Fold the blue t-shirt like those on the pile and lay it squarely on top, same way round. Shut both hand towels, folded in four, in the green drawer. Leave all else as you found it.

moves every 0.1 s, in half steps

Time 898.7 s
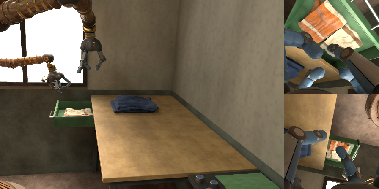C514 R424567653509599511407504538035t500473679i644500660m500527679r355500659e414472544 L345638750530595507407530479014t500500678i534500633m500466632r466500632e221585746

L481492499
L493498500500500500500
L498500499
hold
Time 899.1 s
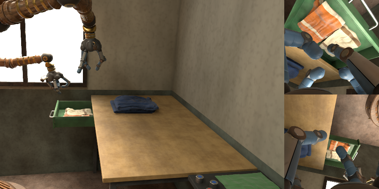C514 R424567653509599510407504538035t500473679i644500660m500527679r355500659e414472544 L344637750530595507407530479014t500500678i534500633m500466632r466500632e220585745

hold
hold
L481502499501498496500e480502493
L466506500501496491500
L457510502502494490500
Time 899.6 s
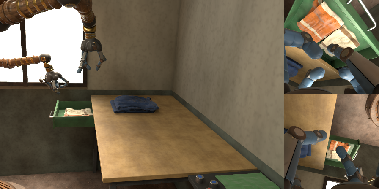C514 R424567653509599510407504538035t500473679i644500660m500527679r355500659e414472544 L341638750532594508408533478014t500500678i534500633m500466632r466500632e214586743

L457512499501494491500
L457512499502494490500
L456514501504494491500
L454518502504494491500
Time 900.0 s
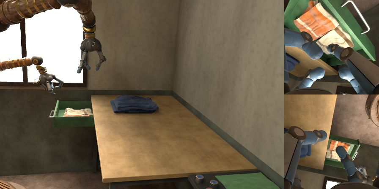C514 R424567653509599511407504538035t500473679i644500660m500527679r355500659e414472544 L332641750539591512412541474014t500500678i534500633m500466632r466500632e201590735

L454520502504494488500
L454522500505492486500
L456522501504492488500
L459526503502492487500
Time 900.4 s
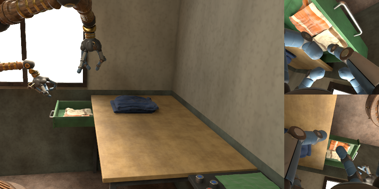C514 R424567653509599511407504538035t500473679i644500660m500527679r355500659e414472544 L324645750546587517417549472014t500500678i534500633m500466632r466500632e186591726

L462528502503492485500
L466530503505492486500e449486479
L471530504505492486500e455476498
L475534504505492486500e462478498
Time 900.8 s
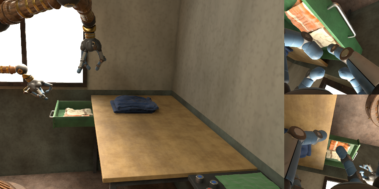C514 R424567653509599511407504538035t500473679i644500660m500527679r355500659e415472544 L316652752554581523426559468014t500500678i534500633m500466632r466500632e175589720

L477538506508490486500e470486491
L478540507508490486500e473492486
L479542505508492486500e479498481
L481542503508492486500e484504474
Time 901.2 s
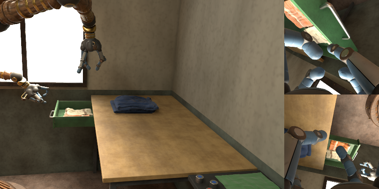C514 R424567653509599510407504538035t500473679i644500660m500527679r355500659e415472544 L312659753560574531434567467014t500500678i534500633m500466632r466500632e168587717

L483544503508492486500e490510469
L486544502506492487500e495516465
L489544502506492487500e500520461
L492542501506490487500e505524457
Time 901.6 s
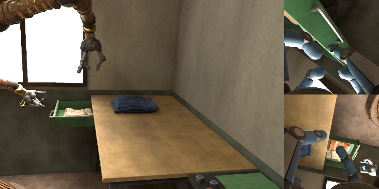C514 R424567653509599510407504538035t500473679i644500660m500527679r355500659e415472545 L309670754565565539444576467014t500500678i534500633m500466632r466500632e167590709

L493540500506492487500e509526455
L500536497504494491500e514522466
L504534501505496493500e520518482
L510532502505496493500e524518490
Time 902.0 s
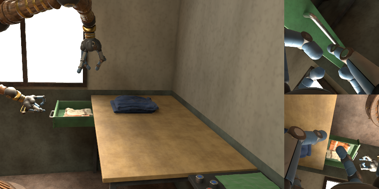C514 R424567653509599510407504538035t500473679i644500660m500527679r355500659e415472545 L310678755568558545452581467014t500500678i534500633m500466632r466500632e169594701

L512532504503496495500e526520491
L515528503503498495500e529520491
L515524503502498497500e526518491
L509514501501498498500e518510495
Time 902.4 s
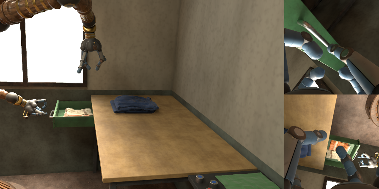C514 R424567653509599510407504538035t500473679i644500660m500527679r355500659e415472545 L313684756569555547455584468014t500500678i534500633m500466632r466500632e175599699

Le507504500
hold
hold
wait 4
L499500502
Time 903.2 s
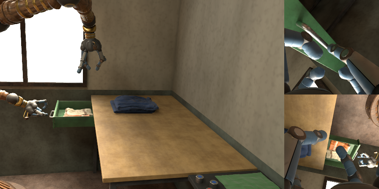C514 R424567653509599510407504538035t500473679i644500660m500527679r355500659e415472545 L313686756569555548456584468014t500500678i534500633m500466632r466500632e175599698

hold
hold
L498498499
L500498500
L504498501e506498512
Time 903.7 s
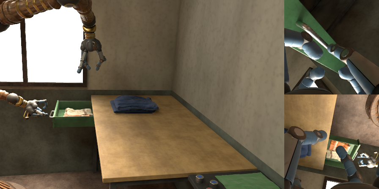C514 R424567653509599510407504538035t500473679i644500660m500527679r355500659e415472545 L314686756569555548456584468014t500500678i534500633m500466632r466500632e176599699

L507498500e509498519
L506500502e508498520
L506500502e508498520
L507498500e508496520
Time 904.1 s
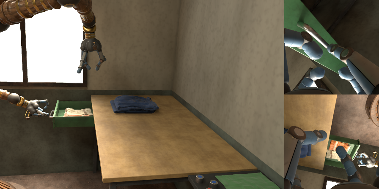C514 R424567653509599510407504538035t500473679i644500660m500527679r355500659e415472545 L316686757569555548456584468014t500500678i534500633m500466632r466500632e177599702

L507498500503500500500e510496521
L506498502e511498520
L507498500e511498520
L509498501e511496522
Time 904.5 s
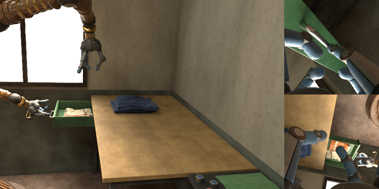C514 R424567653509599510407504538035t500473679i644500660m500527679r355500659e415472545 L318685757569554549456584469014t500500678i534500633m500466632r466500632e179598707

L510498502e514496522
L512498504e516498523
L519498504
L525498506t500499500
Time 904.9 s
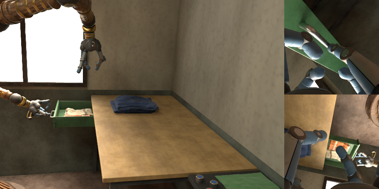C514 R424567653509599510407504538035t500473679i644500660m500527679r355500659e415472545 L319685757568554549455584469015t500501679i534500633m500466632r466500632e180597711

L527498507
L527500507
L528500505
L530498506t500499500
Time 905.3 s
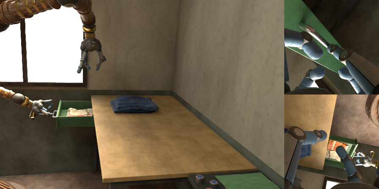C514 R424567653509599510407504538035t500473679i644500660m500527679r355500659e415472545 L324686758568554549455584469014t500500679i534500633m500466632r466500632e184598712

L531498507
L533498506
L534498507t500498499
L534500507t500497498
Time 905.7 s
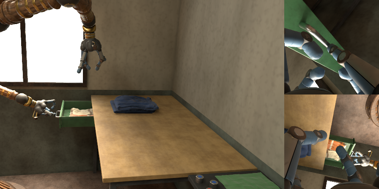C514 R424567653509599510407504538035t500473679i644500660m500527679r355500659e415472545 L330685759568554549455584469014t500499679i534500633m500466632r466500632e189599713

L534500507
L536498508t500498499
L538496509t500501500
L538496509t500502500e535514495
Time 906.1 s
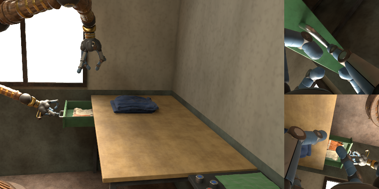C514 R424567653509599510407504538035t500473679i644500660m500527679r355500659e415472545 L335686761568554549455584469013t500499679i534500633m500466632r466500632e194601714

L538498509t500502500e536514494
L539498508e538512498
L539498508t500499500e539510500
L540498509e539510500
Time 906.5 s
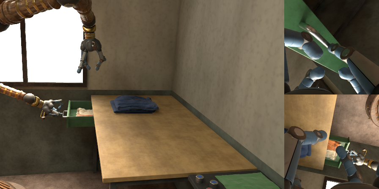C514 R424567653509599510407504538035t500473679i644500660m500527679r355500659e415472545 L343685763568554549455584469015t500501679i534500633m500466632r466500632e201603714

L540500509e539510500
L540500509e539508500
L540498509e539506500
L540498509e542506500
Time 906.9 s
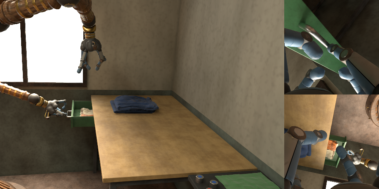C514 R424567653509599510407504538035t500473679i644500660m500527679r355500659e415472545 L351686764568554549455584469014t500500679i534500633m500466632r466500632e208604714

L539498508e542506500
L538498509e539506500
L538498509e540504501
L538498509e540504501
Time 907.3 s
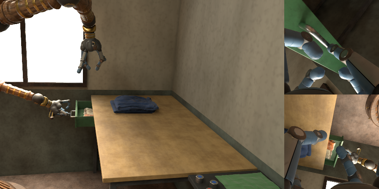C514 R424567653509599510407504538035t500473679i644500660m500527679r355500659e415472545 L358686766568554549455584469014t500500679i534500633m500466632r466500632e215605715

L538498509
L538498509
L536498508
L536498508
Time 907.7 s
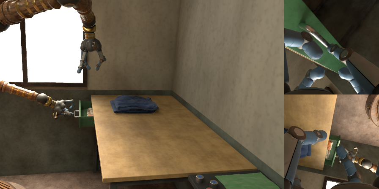C514 R424567653509599510407504538035t500473679i644500660m500527679r355500659e415472545 L365686767568554549455584469014t500500679i534500633m500466632r466500632e222605715

L533498509
L533498509
L533498509
L531498507
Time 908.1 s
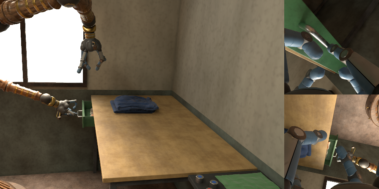C514 R424567653509599510407504538035t500473679i644500660m500527679r355500659e415472545 L370686769568554549455584469014t500500679i534500633m500466632r466500632e228605716

L529498508
L529498508
L527496507
L527496507
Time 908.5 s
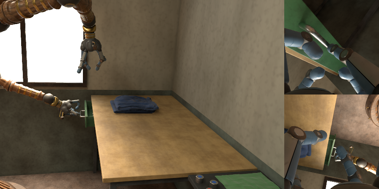C514 R424567653509599510407504538035t500473679i644500660m500527679r355500659e415472545 L375686770568554549455584469014t500500679i534500633m500466632r466500632e234604718

L525498506
L523498506
L521498505
L521496505
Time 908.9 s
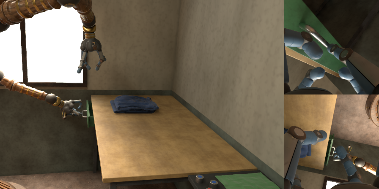C514 R424567653509599510407504538035t500473679i644500660m500527679r355500659e415472545 L380686771568554549456584469014t500500679i534500633m500466632r466500632e238603719

L518498505
L517498504
L514498505
hold
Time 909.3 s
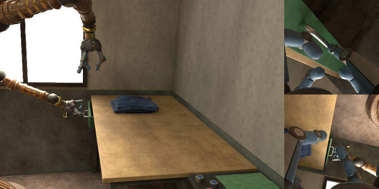C514 R424567653509599510407504538035t500473679i644500660m500527679r355500659e415472544 L382686771568554549456584469014t500500679i534500633m500466632r466500632e241603719

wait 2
L506498502
L510498502
L512498504
L512498504
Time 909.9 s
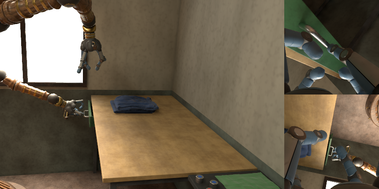C514 R424567653509599510407504538035t500473679i644500660m500527679r355500659e415472544 L383686771568554549456584469014t500500678i534500633m500466632r466500632e242602719

L514496505
L514496505t500501501
L514496505
L512498504
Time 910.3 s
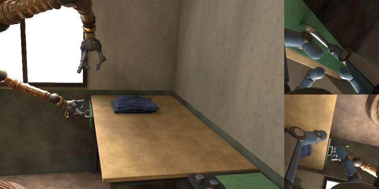C514 R424567653509599510407504538035t500473679i644500660m500527679r355500659e415472544 L385685772568554549456584469014t500500679i534500633m500466632r466500632e244602720

L512498504t500501500
L512498504t500502501
L514498505
L514498505t500501500e522488513
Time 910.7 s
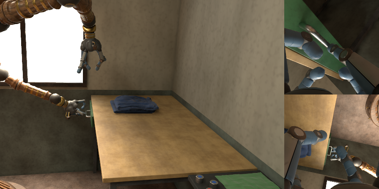C514 R424567653509599510407504538035t500473679i644500660m500527679r355500659e415472544 L386685772568554549456584469014t500500679i534500633m500466632r466500632e247601720

L512498504t500501500e522488513
L512498504e521490508
L514498505e521492505
L514498505498502499500e521492505
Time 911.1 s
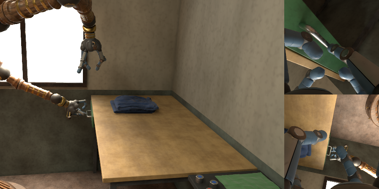C514 R424567653509599510407504538035t500473679i644500660m500527679r355500659e415472544 L388686773568554549456584469015t500500679i534500633m500466632r466500632e249600722

L514498505
L512498504
L512498504
L512498504
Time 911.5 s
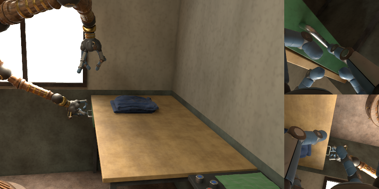C514 R424567653509599510407504538035t500473679i644500660m500527679r355500659e415472544 L390686773569555548455584469014t500500678i534500633m500466632r466500632e251599722

L514496505
L514496505
L514498505
L512498504t500500501
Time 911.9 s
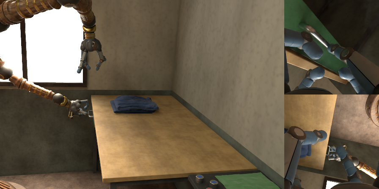C514 R424567653509599510407504538035t500473679i644500660m500527679r355500659e415472544 L392686774569555548455584468015t500500679i534500633m500466632r466500632e253598723

L512496504
L514496505
L514498505t500498499
L514498505t500497498
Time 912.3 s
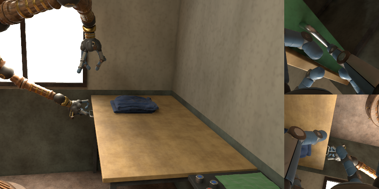C514 R424567653509599510407504538035t500473679i644500660m500527679r355500659e415472544 L394686774569555548455584469013t500499679i534500633m500466632r466500632e255597723

L514498505
L515496506t500499499
L517494507t500503501
L497498500t500503501
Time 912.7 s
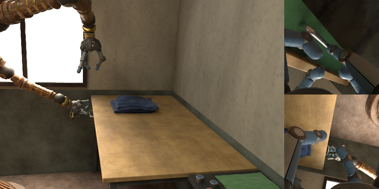C514 R424567653509599511407504538035t500473679i644500660m500527679r355500659e415472545 L394686774568555548455584468013t500499678i534500633m500466632r466500632e256597723

L497498500t500503501
Lt500502501
L500496500500500500500
Lt500501501
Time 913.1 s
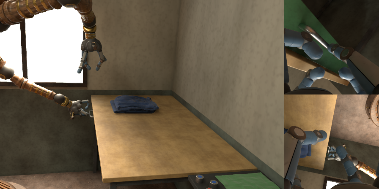C514 R424567653509599510407504538035t500473679i644500660m500527679r355500659e415472544 L394686774569555548455584468015t500501679i534500633m500466632r466500632e255598722

hold
L494496498
L479494495
L464494492
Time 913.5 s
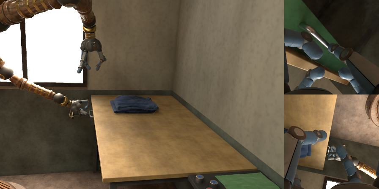C514 R424567653509599510407504538035t500473679i644500660m500527679r355500659e414472544 L392685773569555548455584468016t500502680i534500633m500466632r466500632e253598722

L455490491t500499499
L453488487t500498499
L453486487e449512496
L455484483500502500500e451508500
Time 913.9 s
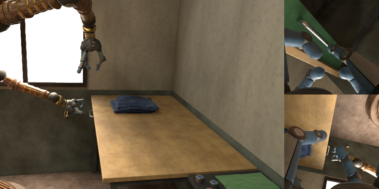C514 R424567653509599511407504538035t500473679i644500660m500527679r355500659e414472544 L383683771569555548455584468014t500500679i534500633m500466632r466500632e240602720

L460480484499502502500e453502504
L464476482498504503500e458494515
L464470482497506508500e459484535
L462462481495506511500e460472550
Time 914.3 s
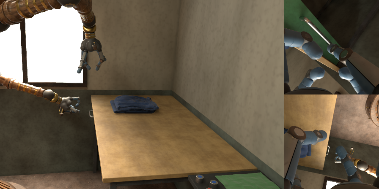C514 R424567653509599511407504538035t500473679i644500660m500527679r355500659e414472544 L375678767568557545452582469014t500500679i534500633m500466632r466500632e229602723

L462454478494508513500e462464559
L463448479494510513500e465458564
L465444480494510513500e470452567
L467438481494508513500e477448567
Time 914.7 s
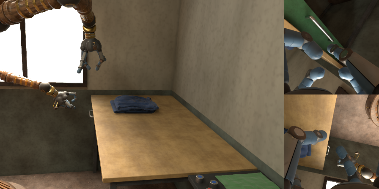C514 R424567653509599511407504538035t500473679i644500660m500527679r355500659e414472544 L368669762566564540444577469014t500500679i534500633m500466632r466500632e220594735

L470434484494508513500e483444566
L474434484494510513500
L479434485494510513500
L482436487495508514500
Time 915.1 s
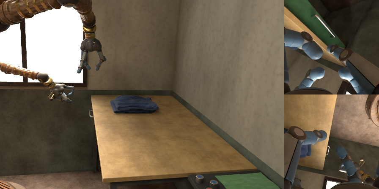C514 R424567653509599510407504538035t500473679i644500660m500527679r355500659e414472544 L361654758562572532435569469014t500500679i534500633m500466632r466500632e216583747

L486436488495508514500
L490436490495508511500e515442552
L490438490496508512500
L491438489496508512500
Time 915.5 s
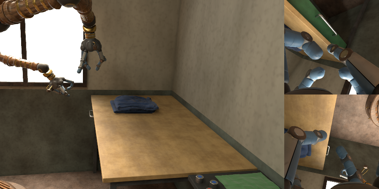C514 R424567653509599510407504538035t500473679i644500660m500527679r355500659e414472544 L358641755556578527427562472014t500500679i534500633m500466632r466500632e217572757

L495438487496508509500
L496440488496508509500
L496442488498506510500e525450534
L498442489499506509500
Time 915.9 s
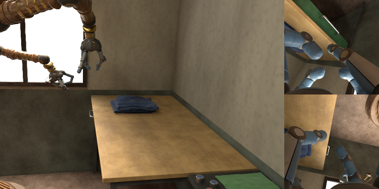C514 R424567653509599510407504538035t500473679i644500660m500527679r355500659e414472544 L357630752552582522422557474014t500500679i534500633m500466632r466500632e220562764

L500446490497506508500
L500450490496506509500
L500452493497506508500
L500456493498506506500e523462519
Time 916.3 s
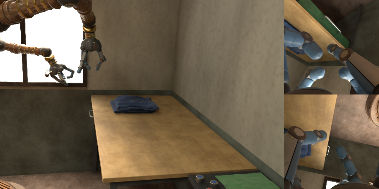C514 R424567653509599510407504538035t500473679i644500660m500527679r355500659e414472544 L357618750547586518417550477014t500500679i534500633m500466632r466500632e224554769

L500458493498504506500
L500466493498502506500
hold
L498496499
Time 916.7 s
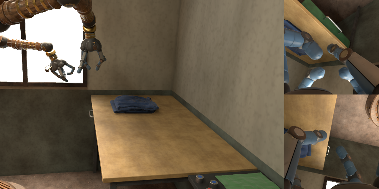C514 R424567653509599510407504538035t500473679i644500660m500527679r355500659e414472544 L357611748544588516414547478014t500500679i534500633m500466632r466500632e227548771

hold
hold
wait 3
L494500501
hold
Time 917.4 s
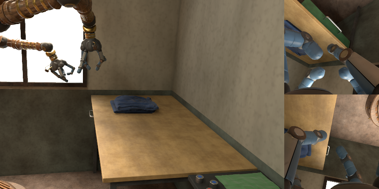C514 R424567653509599510407504538035t500473679i644500660m500527679r355500659e414472544 L357612749544588516414547478014t500500679i534500633m500466632r466500632e227548771

L497498500
hold
Lt500501500r500500501
Lt500514506i503500511m500496511r497500512
Lt500548512i521500534m500479534r479500535
